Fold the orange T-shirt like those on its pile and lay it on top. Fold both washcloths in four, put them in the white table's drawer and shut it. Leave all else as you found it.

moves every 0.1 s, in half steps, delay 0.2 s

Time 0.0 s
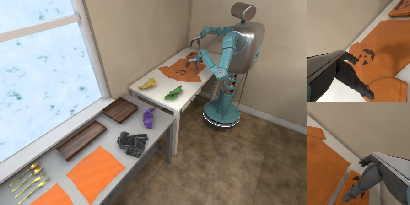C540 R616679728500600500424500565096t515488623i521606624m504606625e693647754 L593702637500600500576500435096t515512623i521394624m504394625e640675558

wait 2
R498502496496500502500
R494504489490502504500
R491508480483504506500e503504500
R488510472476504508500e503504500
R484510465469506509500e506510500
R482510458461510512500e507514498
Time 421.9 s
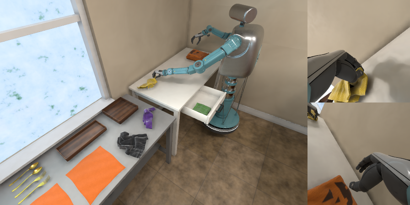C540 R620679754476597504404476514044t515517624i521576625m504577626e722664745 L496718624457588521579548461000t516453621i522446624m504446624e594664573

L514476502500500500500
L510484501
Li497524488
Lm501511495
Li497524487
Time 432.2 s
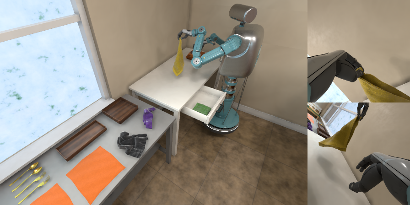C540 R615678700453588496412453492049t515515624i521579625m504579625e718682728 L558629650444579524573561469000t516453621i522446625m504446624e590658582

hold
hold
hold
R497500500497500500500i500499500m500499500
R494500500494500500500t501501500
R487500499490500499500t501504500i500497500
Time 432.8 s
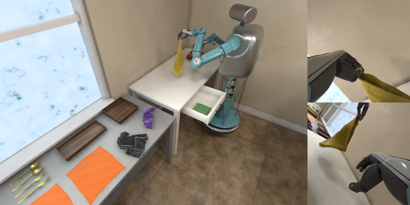C540 R615678700453588496412453492049t515515624i521579625m504579625e718682728 L558629650444579524573561469000t516453621i522446625m504446624e590658582

R482500499486500498500t500501500i500499500m500499500
R476500499482502496500t500504500i500497500
R473500499479504496500t499500500i500499500m500498500
R469500498474504495500t500499500
R465500497472502495500t500499500
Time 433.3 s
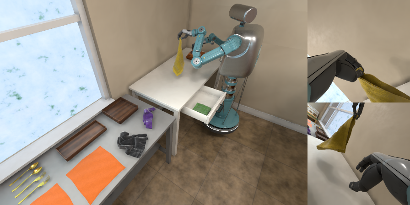C540 R611679700454588487411454498045t515517624i521577625m504578625e715682727 L558629650444579524573561469000t516453621i522446625m504446624e590658582

R460500498467502494500
R459502497466504492500t500501500i500499500m500499500
R455502495466504492500t501504499i500497499
R453502494464504494500t500502500i500498500
R450502494464506494500t500504500i500497500
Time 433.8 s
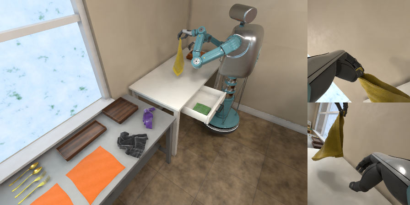C540 R601679698459584464409460512044t515517624i521576625m504576625e706682724 L558629650444579524573561469000t516453621i522446625m504446624e590658582

R452504493463506492500t501509499i500494500m500497500
R450502491463504492500t500501500i500499500m500500501
R452504490463504492500t500505499i500497499m500497500e461490485
R450504488464504494500t499496501i500503500m500499500e465484497
R452504487467504494500i500502501m500498500e466480501
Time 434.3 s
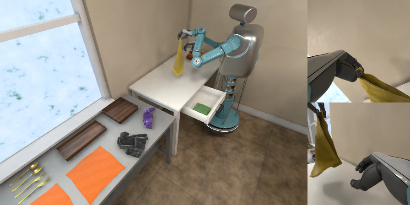C540 R588679695462570439407474527033t516525624i521570625m504574625e695681719 L558629650444579524573561469000t516453621i522446625m504446624e590658582

R454504487470504494500t500497501i500502501e466480501
R454504487470504494500t501500500m500501500e466480498
R456504486473504494500t500501500i500499500m500499500e467484488
R460504484477504495500m500499500
R463502481482504496500i500499500m500498500
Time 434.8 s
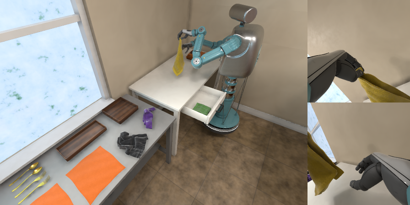C540 R575679691464550421407490536036t515521625i521573626m504573625e686676718 L558629650444579524573561469000t516453621i522446625m504446624e590659582

R466502481483504498500t500501500i500498500m500498500
R470502480489502497500t500504499i500496499
R474504478493500499500t500501500i500499500
R480504475
R482506472
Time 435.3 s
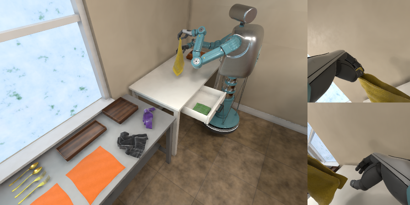C540 R565679686463537415408500539032t515523624i521570625m504571625e677673712 L558629650444579524573561469000t516453621i522446625m504446624e590659582

R482510466e486492489
R484514465e487488496
R485516466e489490495
R486516465e489490495
R489516468e490490496
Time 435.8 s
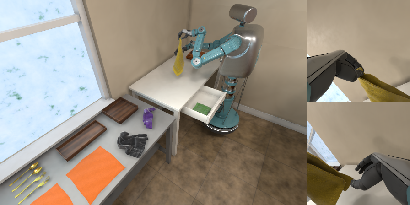C540 R560681678463536414408500539032t515523624i521570626m504570625e672671709 L558629650444579524573561469000t516453621i522446625m504446624e590659582

R492514473e491490497
R494512480e494492497
R495506487e496494499
R498504493
hold
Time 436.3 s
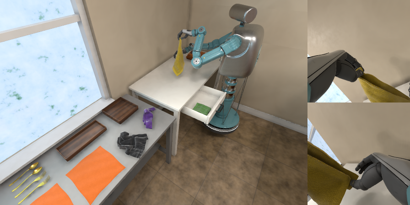C540 R558685670463536414408500539032t515523624i521570626m504570625e670668707 L558629650444579524573561469000t516453621i522446625m504446624e590658582

hold
hold
hold
hold
hold
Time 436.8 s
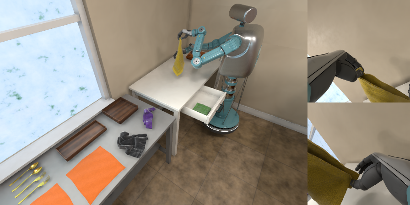C540 R557686670463536414408500539032t515523624i521570626m504570625e669668707 L558629650444579524573561469000t516453621i522446625m504446624e590659582

hold
Ri500499500
R497500500t500503500i500497500m500499500
R494502503t501508499i500494499m500498500e494492503
R494502503t500502500i500498500m500499500e494490506
R494504503t500508498i500494498m500497499e496492504
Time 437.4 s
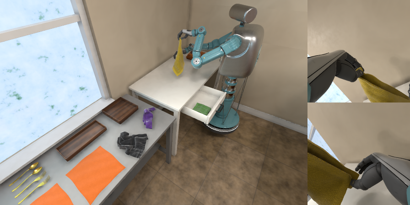C540 R557686670463536414408500539029t515525624i521568626m504570625e669668707 L558629650444579524573561469000t516453621i522446625m504446624e590659582

Rt500510497i499493498m500495499e497494500
Rt500507498i500495499m500497499
Rt500493502i500505502m500501501
Rt499493503i500505502m500500501
Rt500499501i500501500
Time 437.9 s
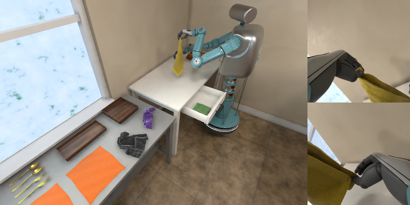C540 R556686670463536414408500539012t516536622i521560624m504565624e668666708 L558629650444579524573561469000t516453621i522446625m504446624e590658582

Rt500501500i500498500m500498500
Rt500503500m500499500
Rt500508498i500495499m500498499
Rt500502500i500498500m500496500
Rt501511497i500492498m500496499
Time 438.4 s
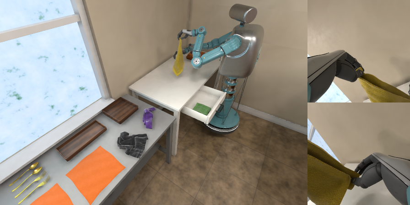C540 R556686670463536414408500539017t515532624i521563625m504565625e668666708 L558629650444579524573561469000t516453621i522446625m504446624e590659582

Rt502520492i499486495m500493497
Rt504530485i499480491m500490495
Rt503525487
Rt503526486i499481491m500493498
Rt503528485i498479490m501493498
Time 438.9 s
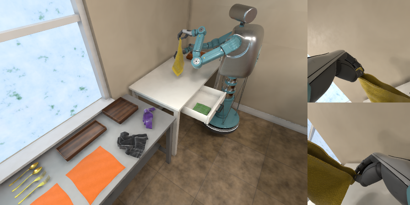C540 R556686670463536414408500539000t516543621i521556624m504556622e668666708 L558629650444579524573561469000t516453621i522446625m504446624e590659582

Rt504529484i498478490m501492498
Rt504530483i498477489m501492497
Ri498476489m500492497
Rt504531482i498476488m500492496
Ri498475488
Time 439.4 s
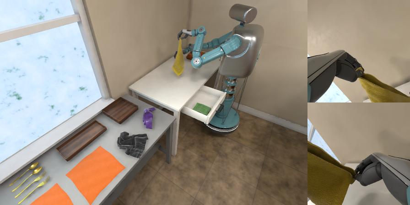C540 R556686670463536414408500539000t517543622i521556624m505554623e668666708 L558629650444579524573561469000t516453621i522446625m504446624e590659582

Rt504532482m500492496
hold
hold
Rt504533481i497475487m500491496
hold
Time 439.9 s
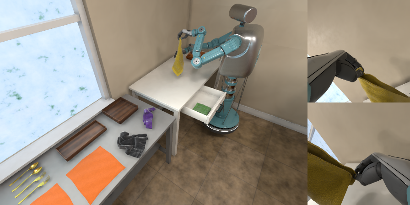C540 R556686670463536414408500539000t517543622i522555625m504553623e668666708 L558629650444579524573561469000t516453621i522446625m504446624e590659582

Ri497474487
Rm502492496
Rt504533480
Rt504534480i497474486
hold
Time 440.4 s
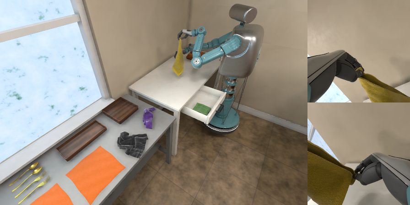C540 R556686670463536414408500539000t517543622i522555625m504551623e668666708 L558629650444579524573561469000t516453621i522446625m504446624e590659582

hold
hold
hold
hold
hold
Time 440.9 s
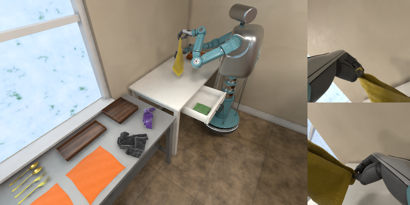C540 R556686670463536414408500539000t518543623i522555625m505552623e668666708 L558629650444579524573561469000t516453621i522446625m504446624e590659582

hold
hold
hold
hold
hold
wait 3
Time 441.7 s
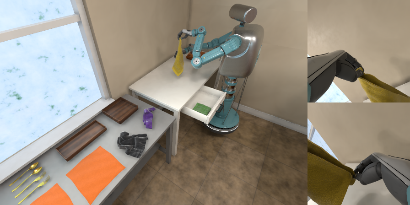C540 R556686670463536414408500539000t518543623i522555625m505552623e668666708 L558629650444579524573561469000t516453621i522446625m504446624e590659582

hold
R501498501503502500500
R504494504e505494518 L500500500499500499500
R507490510506502500500e505488530 L501500501
R509490514510502498500e507484537
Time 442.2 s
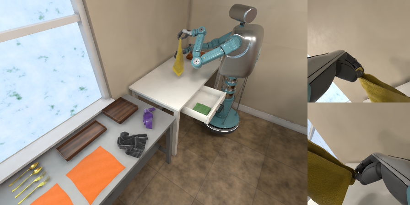C540 R556686670463537415408500540000t518543623i522555625m505552623e668666708 L558629650444579524573561469000t516453621i522446625m504446624e590659582

R513486515513502498500 L501498501500502497500
R517484519514504497500 L503498500498502496500
R520480522518504495500m500491495 L503498500
R523478525521504495500 L503498503498500496500
R525474529523506497500 L503500503498502496500
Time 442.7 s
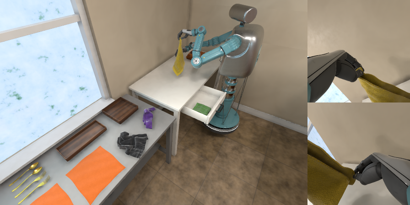C540 R559684674461545420409497542000t518543623i522555625m505552623e671663717 L559629650446581524574559467000t516453621i522446625m504446624e590658583

R528472532523506497500 L501502501498502496500
R529470533525506497500 L500504500497502494500
R531466535527508495500 L501506501497502494500
R532466536530508495500 L501510501497502494500
R533464537530508495500 L501514501497502494500
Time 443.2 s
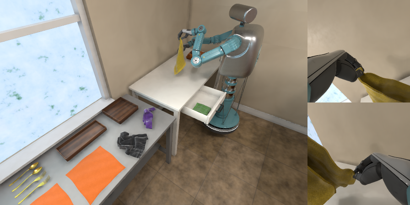C540 R566677682459562433412491546000t518544622i522555625m505552623e676661726 L559629650450583523576555465000t516453621i522446625m504446624e589657584

R533464537530506495500m500491495 L500516503497502494500
R533464535531506494500 L502518504497504494500i497525486
R533464532531508494500 L503522506497504494500
R533464532530508495500 L503526506497502494500
R533466532530508495500 L503528508497502494500
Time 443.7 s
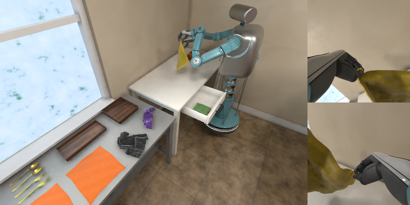C540 R575668693458580456415482549000t518544622i522555625m505552623e680655734 L560633651455586522578550462000t516453621i522446625m504446624e590658584

R530466529530508495500 L503528511497502494500e504508496
R528468526528508494500 L503528511497502494500
R526472522528506494500 L506528511497502494500
R525474521527506495500 L507528513498502496500
R523476519524506495500i497473486 L506526514498502496500
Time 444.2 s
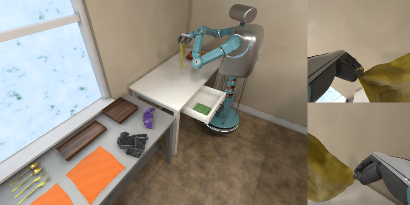C540 R584659702460590483417472549000t518544622i522555625m505552623e680647739 L561640653460589520579545459000t516453621i522446625m504446624e591661583

R520480516522506494500 L505524513498502496500
R517484514521506495500 L506522511498502496500
R514486511520506497500 L506520511498502496500
R514488511517504497500 L506516511497502497500
R512490508514504497500 L504514510
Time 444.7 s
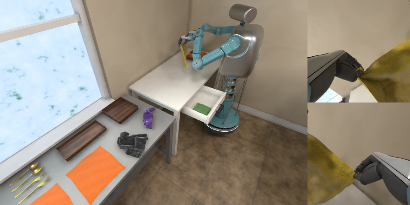C540 R590654708463593505419465547000t517544622i521556626m504552623e680641741 L563647657464591520580541457000t516453621i522446625m504446624e594664584

R509492505511504497500 L503512508499500499500
R506494503507502498500 L503508506500500497500
R503496503506500500500 L503504503
hold
hold
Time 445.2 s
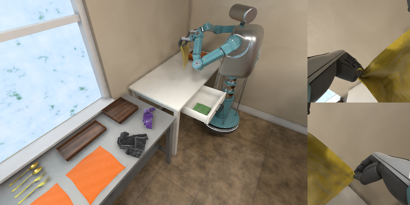C540 R593651710466592518419462545000t517544622i521556626m504552623e679638741 L564651659466592519581539456000t516453621i522446625m504446624e595666586

hold
hold
hold
hold
hold
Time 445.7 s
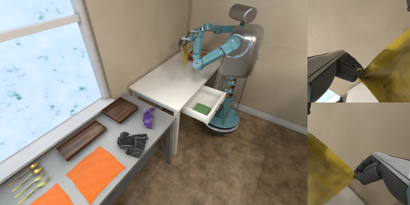C540 R593651711466592519419461544000t517544622i521556626m504552623e679638741 L564651659466592519581539456000t516453621i522446625m504446624e595666586

hold
hold
hold
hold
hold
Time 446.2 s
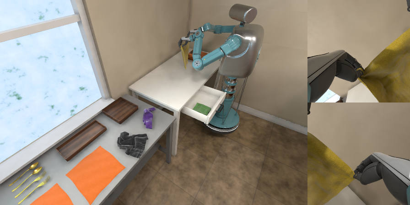C540 R593651711466592519419461544000t517544622i521556626m504552623e679638741 L564651659466592519581539456000t516453621i522446625m504446624e595666586

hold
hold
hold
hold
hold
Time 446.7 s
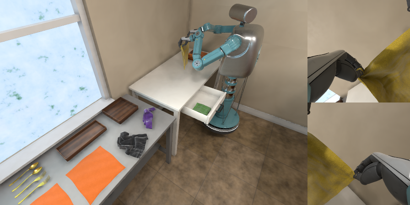C540 R593651711466592519419461544000t517544622i521556626m504552623e679638741 L564651659466592519581539456000t516453621i522446625m504446624e595666586

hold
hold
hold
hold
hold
